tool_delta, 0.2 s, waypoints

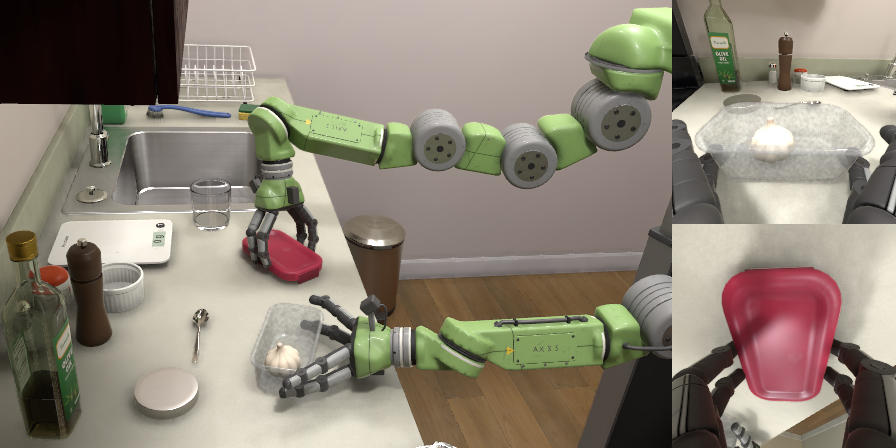R -56 654 1095, 13 97 -22, 74 5 67, 91, tips 18 -54 147, 18 53 147, -18 53 147, -18 -55 147. L -17 640 789, -98 17 13, 14 0 99, 126, tips 18 101 127, 18 -103 128, -18 -80 144, -18 82 143. Camera 680, 3 47 88, 100 -7 0

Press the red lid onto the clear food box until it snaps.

R499500494500500499485t500526499i500459494m500459494r500544494 L498500500501500500500t500501499i500500500m500517506r500485506
